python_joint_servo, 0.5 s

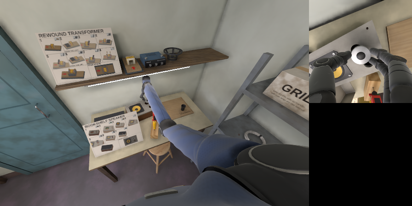R joints 41 1 -3 60 13 -100 100, 988 -258 928, 0 -1 -100, -37 -93 0, 49, tips 0 -36 177, 15 35 178, -15 35 178. Torso joints 934. Base. Head -20 44. Camera 136 -32 1753, 67 -24 -70, -34 -94 0
arm.servo_j([0.714, 0.024, -0.045, 1.042, 0.220, -1.752, 1.747])
arm.gripper.move(0.049)
arm.move_thumb(0.000, -0.036, 0.177)
arm.move_index(0.015, 0.035, 0.178)
arm.move_middle(-0.015, 0.035, 0.178)
torso.move(0.934)
base.move(0.000, 0.000, 0.000)
head.move(-0.346, 0.776)

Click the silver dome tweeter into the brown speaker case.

arm.servo_j([0.721, 0.011, -0.047, 1.017, 0.226, -1.726, 1.751])
arm.gripper.move(0.034)
arm.move_thumb(0.000, -0.026, 0.175)
arm.move_index(0.015, 0.028, 0.177)
arm.move_middle(-0.015, 0.026, 0.176)
